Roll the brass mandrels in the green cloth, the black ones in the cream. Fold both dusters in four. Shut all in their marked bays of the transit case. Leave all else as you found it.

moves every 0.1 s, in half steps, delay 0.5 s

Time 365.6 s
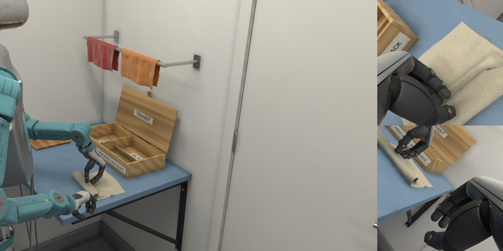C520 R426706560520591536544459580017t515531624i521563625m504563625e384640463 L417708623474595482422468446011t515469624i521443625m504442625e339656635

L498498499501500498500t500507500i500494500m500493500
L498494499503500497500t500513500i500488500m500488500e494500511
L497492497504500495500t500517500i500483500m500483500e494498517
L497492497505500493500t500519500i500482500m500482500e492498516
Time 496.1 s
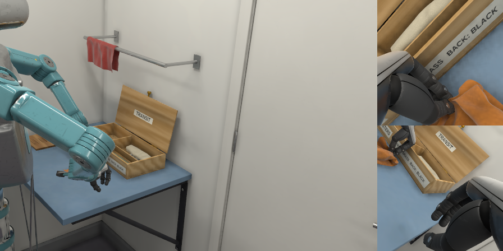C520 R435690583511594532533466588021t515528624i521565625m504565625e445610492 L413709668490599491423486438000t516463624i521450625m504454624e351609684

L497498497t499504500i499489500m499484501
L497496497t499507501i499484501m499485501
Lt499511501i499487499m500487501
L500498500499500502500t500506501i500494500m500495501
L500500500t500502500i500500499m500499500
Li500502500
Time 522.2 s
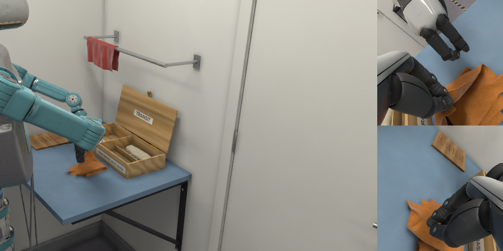C520 R402694640500600500451500587000t513543622i523551626m503551626e428626553 L401693665501600500428500569000t512456624i521457622m505447625e319620687

R513494494499518508500t501487500i499512498m501513499 L505462498498492499500
R513496492499518510500 L506462496499492497500
R513496492500518511500i499502498m501502499 L506460496499490497500
R514494490500520511500 L505458498499488497500
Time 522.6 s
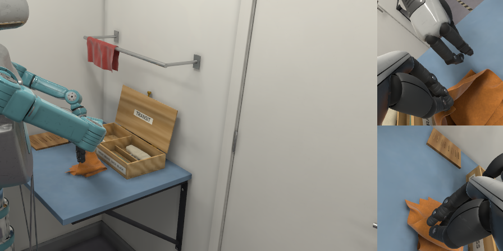C520 R404694639496600500457499590002t513539623i523556627m503556626e430626551 L402688665501600500425501566000t512456624i521457622m505447625e318618688

R514492490499520510500t501501500i499500500 L506458496498488499500
R516494491498522512500 L506460496496490499500e495476509
R517494489500522513500 L506460496497488497500e495478507
R519494490500522513500 L506460496499486496500
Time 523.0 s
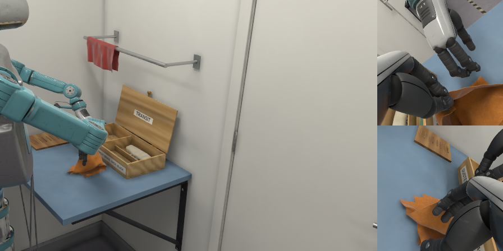C520 R406692638490599500469497595042t514518624i522575626m503575626e431627547 L403680664502600499421503562000t512456624i521457622m505447625e316615689

R517494489498522512500 L505462493499484496500
R517494487498524512500 L506462494500482494500
R519492488500524513500 L506462496500480494500
R519494488499524515500 L506462496500480494500
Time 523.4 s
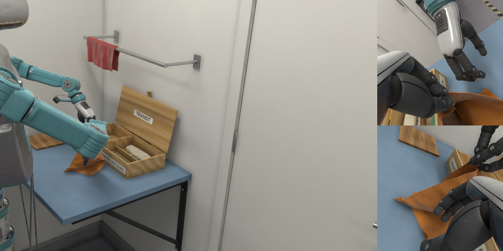C520 R409691636481598501484496599042t515518624i521576625m504575625e433628543 L404671663504600498416505555000t512456624i521457622m505447625e315611691

R519494488499526515500 L506460496500480494500
R519494488500526513500 L506462496500480494500
R522494486500524513500 L506462494498480493500
R520494486501522515500 L506462494499480491500
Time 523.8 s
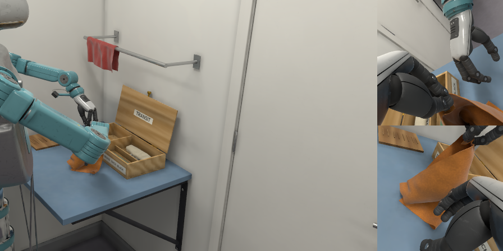C520 R413690634473596505502496600042t515519624i521575626m504575625e434629537 L406663662508600498411508544000t512456624i521457622m505447626e312608692

R522492485505522517500 L506462494501480492500
R521494484510518519500 L506462494500480494500
R522494485514516520500 L506464494500478494500
R522496485514516520500 L506466496500478494500
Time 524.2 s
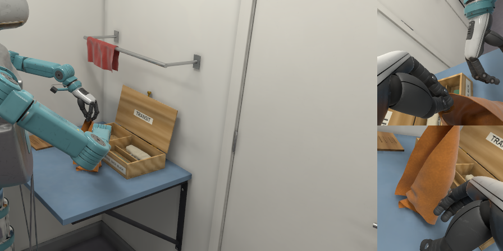C520 R416688631464593510522497598042t515519624i521575626m504575625e435631531 L407654661513599500405512530000t512456623i521457622m505447626e310605692

R521496484514516520500 L506466496500480494500
R519496483514516520500 L506466494500480494500
R521496484514516520500 L505468493500480494500
R522496485515514518500 L506468494500480494500
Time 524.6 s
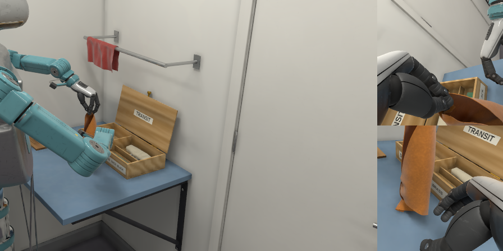C520 R421686628455587520537498593042t515519624i521575626m504575625e435633524 L409646660518598502403518515000t512455623i521457622m505447626e310605692

R521496484515514518500 L506470494500480494500
R521496484513514517500 L506474494500482494500
R520496486512514519500 L506474496500482494500
R520496486512514519500 L506476496500482494500
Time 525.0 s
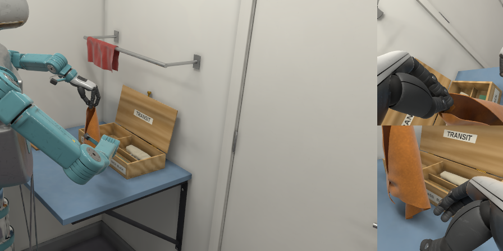C520 R425685625446577535548495587042t515519624i521575626m504575625e434636517 L410638659522597505403522499000t512455623i521457622m505447626e312606692

R518498485513514517500 L506478496502482494500
R517498487514514515500 L505478493502482494500
R519498488512514515500 L504480495499482496500
R517498487511512517500 L506484496499484496500
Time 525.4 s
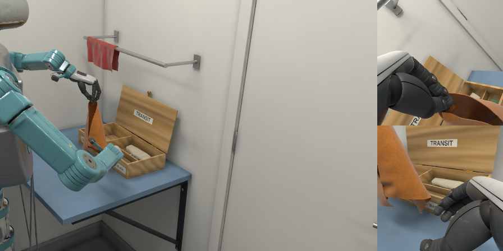C520 R429683622441565548558493581042t515519624i521575626m504575625e432637510 L412632658526596508405527485000t512455623i521457622m505447626e317608692

R515498488512512515500 L506484496502484494500
R515498488510512514500 L504484495502484494500
R515498488510512514500 L504486495499486496500e529500495
R514498490511510512500 L503488497499488496500
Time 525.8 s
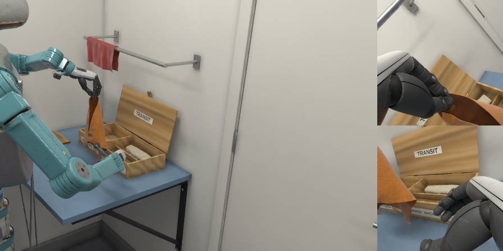C520 R434682620439551560567494574042t515519624i521575626m504575625e427642506 L413627657529595512409531473000t512455623i521457622m505447626e324610691

R512498491509508512500 L505488498501488496500
R512498491509508512500 L503490497501488498500
R511498493507508509500 L503492497501490498500
R508498496504506506500 L503498499501494498500
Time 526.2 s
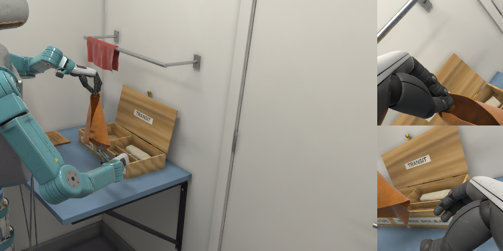C520 R437681617440539569574496567042t515519624i521575626m504575625e421646504 L414623656531594516415535462000t512455623i521457622m505447626e331612690

Lt508466480
L500500500
hold
hold
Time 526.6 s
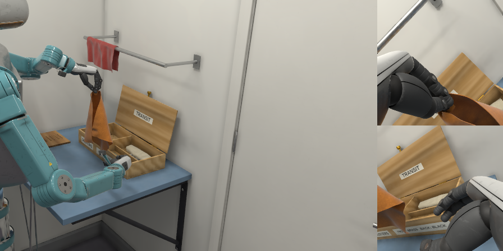C520 R440680615442529576579499561042t515519624i521575626m504575625e415649504 L415620656532593519419537454000t512455623i521457622m505447626e337612688

hold
hold
hold
hold
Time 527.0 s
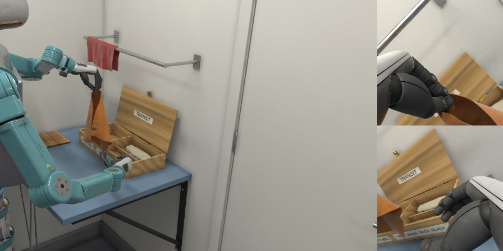C520 R441680615443526578581500559042t515519624i521575626m504575625e414650504 L415620655532593520421538452000t512455623i521457622m505447626e338613688

R491500507502500501500
R482500515504502501500
R474502519503502503500
R471502522503502503500
R469502523505502504500
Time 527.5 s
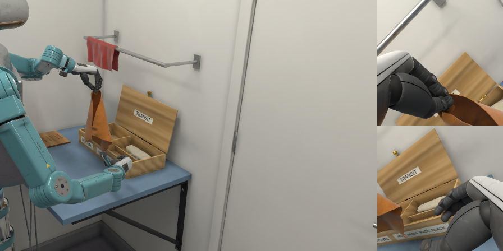C520 R441680615443526578581500559042t515519624i521575626m504575625e414650504 L415620655532593520421538452000t512455623i521457622m505447626e338613688

R468500525505504504500
R466500524505504504500
R465502526505502504500
R468502525505502504500
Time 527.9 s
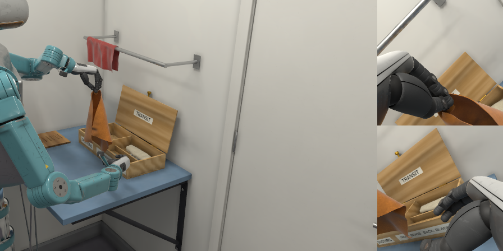C520 R438680618443524579581500558042t515519624i521575626m504575625e412651505 L415620655532593520421538452000t512455623i521457622m505447626e338613688

R471502522505502504500e479510516
R476500519504502501500
R479500516504502501500
R486500510
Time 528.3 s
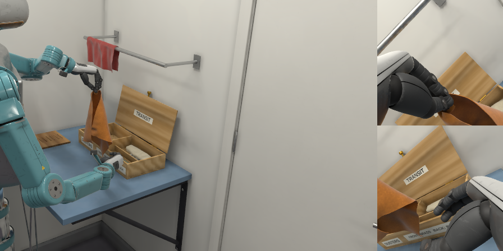C520 R431680623444519581582500557042t515519624i521575626m504575625e407654508 L415620655532593520421538452000t512455623i521457622m505447626e338613688

hold
hold
hold
hold
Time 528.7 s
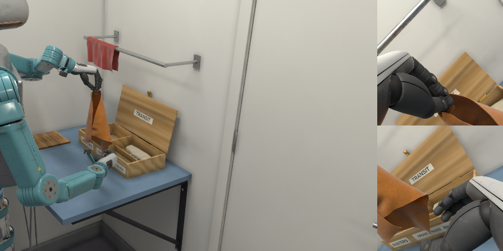C520 R425680628445515582583500555042t515519624i521575626m504575625e402656512 L415620655532593520421538452000t512455623i521457622m505447626e338613688

hold
R500498500502502501500t500501500i500498500m500498500 L503500497
R500498500502504501500t500503500i500497500m500499500 L506500494
R500498500502504501500t501515498i500490498m500495499 L507500492
R500498500504504501500t500503500i500497500m500497500 L507500492
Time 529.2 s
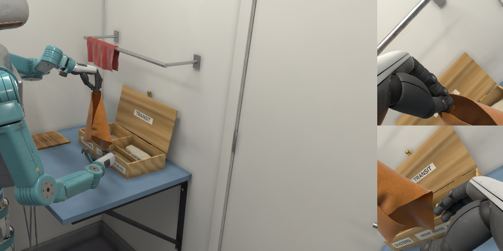C520 R423680629446514583584500555042t515519624i521575626m504575625e400657513 L415620655532593520421538452000t512455623i521457622m505447626e338613688

R500498500503504503500t501510498i500492498m500495499 L508500490
R502500501503506503500t499495501i500503501m500500501 L508500490
R502498501504506501500 L510500489
R500498500504506501500 L511500487
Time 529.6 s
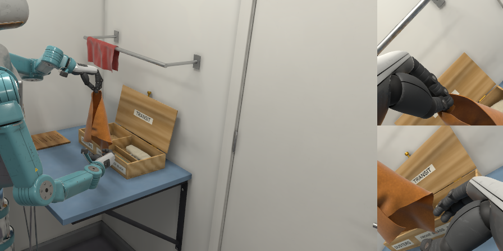C520 R423680629447513584584500554039t515520624i521573626m504574625e399657513 L416620655532593520421538452000t512455623i521457622m505447626e340613687

R502496501506506502500 L511500487
R501496503506506502500 L511500487
R501498503503508503500 L510500489
R502496501503508503500 L511500487
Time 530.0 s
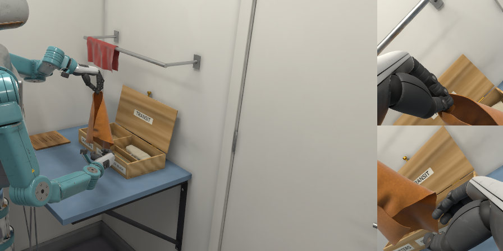C520 R423679629450510586586500550027t516527623i521568625m504570625e396658514 L418620652532592520421538452000t512455623i521457622m505447626e343614686

R502496501506506502500 L511500487
R501496503506506502500 L510498489
R501496503506508502500 L510498489
R501496503506508502500 L510500489
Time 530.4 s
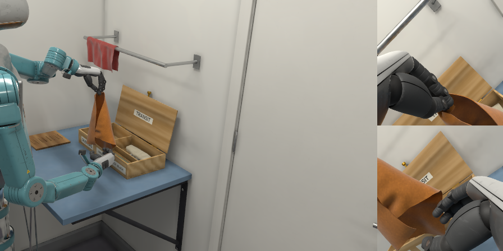C520 R424678630454506588589499546033t515523624i521571625m504571626e391659516 L420620650532593520421538452000t512455623i521457622m505447626e347615684

R501496503505508504500 L510500491
R501496503503506503500 L507500492
R501496503504506501500 L507500492
R501496503504506501500 L507500492
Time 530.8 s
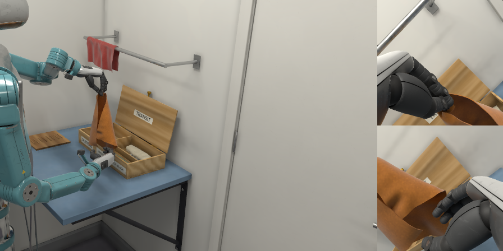C520 R424677630458502591591499542034t515523624i521571625m504571626e387660517 L423620647532593520421538452000t512455623i521457622m505447626e351615682

R498496506
R497496509
R493494513 L500500500
R490494516e502498505
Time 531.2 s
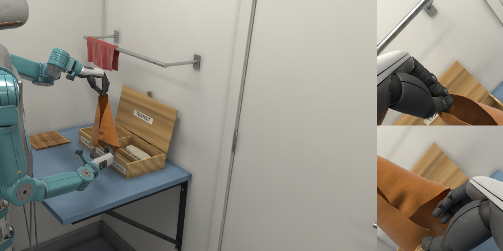C520 R425676631463498593593500537034t515523624i521571625m504571626e382660520 L425620645532593520421538452000t512455623i521457622m505447626e354615680

R490494518e504498506
R490496516e504500506
R491496514e502500505
R492496510e502500505
